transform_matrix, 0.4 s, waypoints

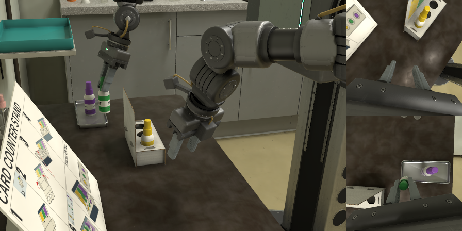R 574 -220 874, 38 4 -93, 11 -99 0, 22. L 504 190 859, 12 -39 -91, -96 -28 0, 45. Camera 860 949 1315, -37 -84 -41, -92 39 2
right matrix: 0.920 0.111 0.375 0.574 0.103 -0.994 0.044 -0.220 0.378 -0.002 -0.926 0.874; gripper: 0.022
left matrix: 0.258 -0.959 0.118 0.504 -0.875 -0.284 -0.392 0.190 0.409 -0.002 -0.913 0.859; gripper: 0.045

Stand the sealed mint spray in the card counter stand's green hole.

right matrix: 0.922 0.112 0.371 0.505 0.103 -0.994 0.045 -0.160 0.374 -0.003 -0.928 0.892; gripper: 0.016
left matrix: 0.259 -0.959 0.118 0.504 -0.875 -0.285 -0.392 0.191 0.409 -0.002 -0.912 0.859
